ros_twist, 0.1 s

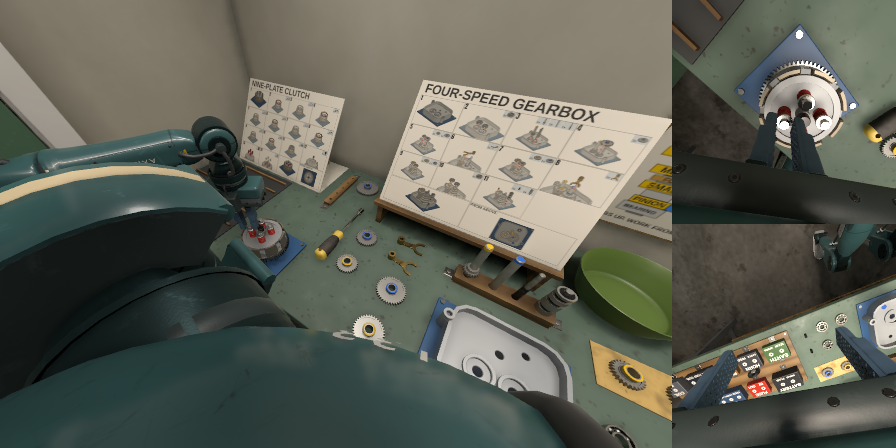R 191 -453 351, 0 0 -100, 0 100 0, 110. L 210 464 101, 0 0 -100, 70 -71 0, 17. Base. Head 44 46. Camera 87 56 487, 50 48 -72, 69 -72 0

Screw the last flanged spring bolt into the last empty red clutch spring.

right_twist: {linear: {x: 0.000, y: 0.000, z: 0.000}, angular: {x: 0.00, y: 0.00, z: 0.00}}
right_gripper: {position: 0.110}
left_twist: {linear: {x: 0.000, y: 0.000, z: 0.000}, angular: {x: 0.00, y: 0.00, z: 1.96}}
left_gripper: {position: 0.017}
cmd_vel: {linear: {x: 0.000, y: 0.000}, angular: {z: 0.00}}
head: {pan: 0.00, tilt: 0.00}
